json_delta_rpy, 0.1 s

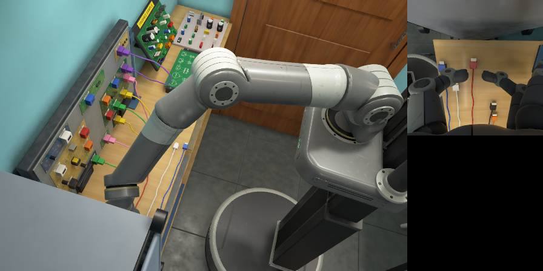R 580 375 851, 3 17 -99, 100 0 3, 25, tips 0 -25 158, 30 123 159, 0 23 160, -30 125 157. Base. Camera 341 651 1946, 8 -56 -83, -94 -31 11

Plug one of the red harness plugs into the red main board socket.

{"arm": {"grip": 0.17}}
